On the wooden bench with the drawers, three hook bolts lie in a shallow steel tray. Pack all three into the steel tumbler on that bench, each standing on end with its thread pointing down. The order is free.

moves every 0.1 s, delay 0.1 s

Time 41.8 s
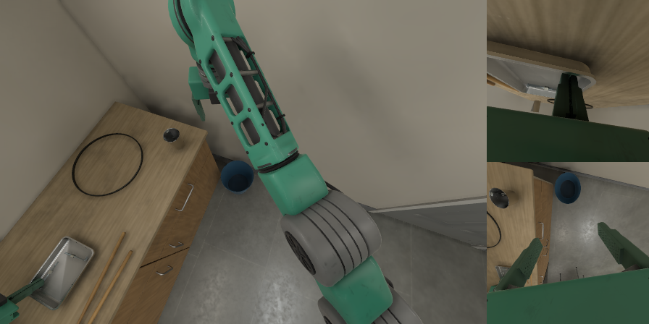C569 R485601325500600500600500508104e531566248 L311687203524581554409500541001e383600176

L500472500
L500471500e508498501
L500475500e506499500
L500485500
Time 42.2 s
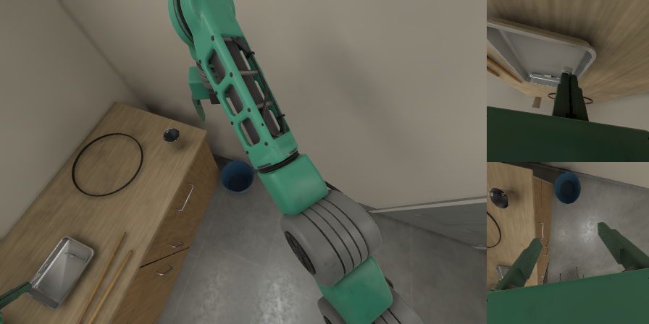C569 R485601325500600500600500508104e531566248 L311677203524581553409499541001e386600177

L500493500
hold
hold
hold
L505493507499502500500
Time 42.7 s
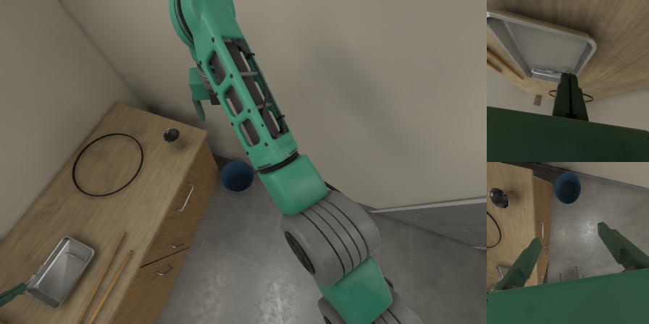C569 R485601325500600500600500508104e531566248 L311675203524581554409500541001e387600177

L511485514498504501500
L520476526495512503500
L528472533492521505500
L534469542490528507500
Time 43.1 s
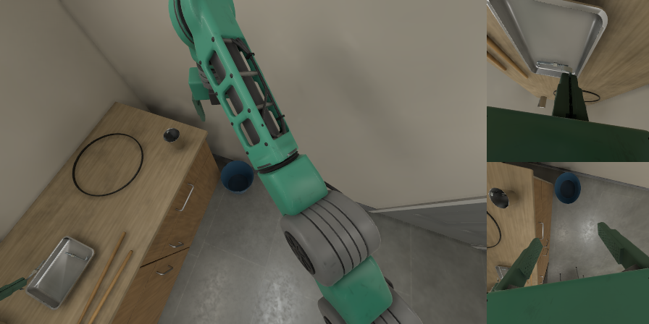C569 R485601325500600500600500508104e531566248 L316669210527584548413499550001e392601180

L537468547489531509500
L540472549489532510500
L541474550490532511500e530502525
L541478552492532512500e531505523
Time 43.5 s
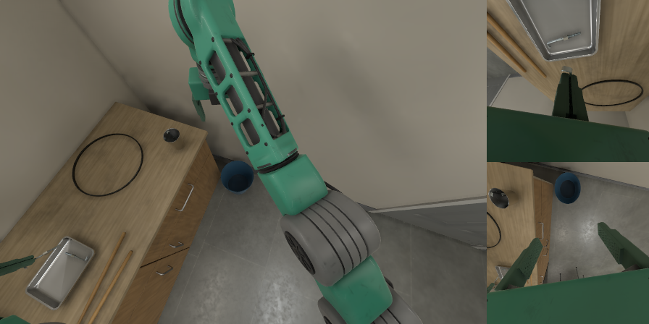C569 R485601326500600500600500508104e531566248 L330657227529593523440499580001e403601190

Re500500500 L540480552493532513500e530508520
L540482554494533514500
L540484555496533515500
L541486556498533515500
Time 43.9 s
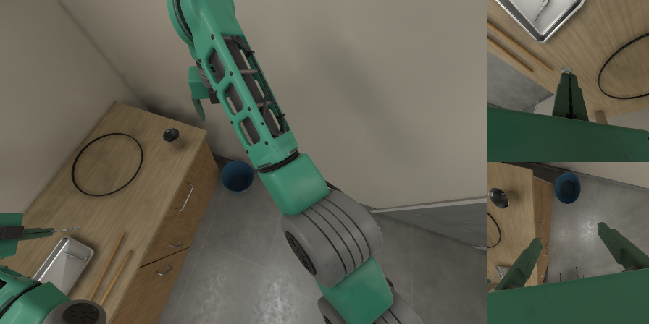C569 R485600325500600500600500508104e531565248 L346648248516599504480500598001e415603198

L541487557500533515500
L541489558502533515500
L540490560504533515500
L540492561506534515500
